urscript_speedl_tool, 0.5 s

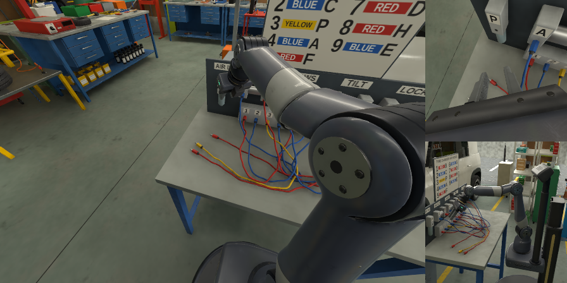R 55 317 544, -17 82 54, 95 -1 32, 33. Base. Camera 531, 0 73 69, 100 0 0

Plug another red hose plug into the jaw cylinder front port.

speedl(in_tool([-0.040, -0.066, 0.048, 0.37, 0.01, -0.51]), a=5)
rq_move(179)
set_base([0.000, 0.000, 0.000])
